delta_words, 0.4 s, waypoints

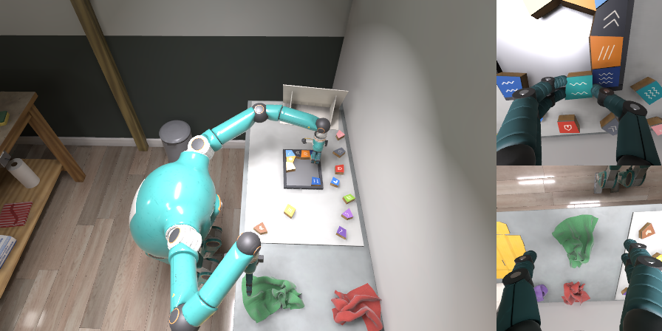R -20 1152 395, 0 100 0, 4 0 100, 126, tips 0 -75 146, 12 74 147, -12 74 147. L 318 1342 1051, 0 100 0, 20 0 98, 34, tips 0 25 145, 12 -24 146, -12 -26 146. Base. Camera 1412, -2 80 60, 100 2 0

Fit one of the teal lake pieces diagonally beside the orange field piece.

R right 0 tipaway 0t500500500 L right 1 down 8 near 1 tipaway 0 close 15t500482494i500515496m500516496 B500500500
